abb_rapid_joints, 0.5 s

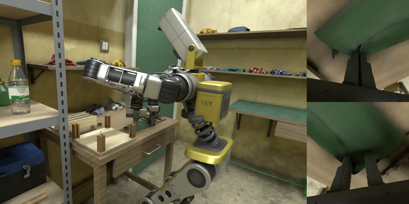R joints 101 22 -115 123 -92 67 48, 308 -52 814, 0 0 -100, 77 -64 0, 23. L joints 103 30 -117 126 -93 68 44, 312 94 814, 0 1 -100, -76 -65 0, 2. Torso joints 332. Base. Camera -298 791 1182, 57 -79 -22, -80 -59 6
T_ROB_R: MoveAbsJ [101.4,22.3,-114.5,122.9,-91.9,67.2,48.4], vmax, fine, tool0;
T_ROB_R: g_MoveTo 23.1;
T_ROB_L: MoveAbsJ [102.8,30.4,-117.0,126.2,-92.8,67.6,44.0], vmax, fine, tool0;
T_ROB_L: g_MoveTo 2.0;
Set_torso [331.6];
Set_base [0.0,0.0,0.0];

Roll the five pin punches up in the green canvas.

T_ROB_R: MoveAbsJ [101.1,22.2,-114.7,122.4,-91.7,67.3,47.9], vmax, fine, tool0;
T_ROB_R: g_MoveTo 13.0;
T_ROB_L: MoveAbsJ [102.5,30.3,-117.1,126.1,-92.9,67.5,43.9], vmax, fine, tool0;
T_ROB_L: g_MoveTo 0.0;
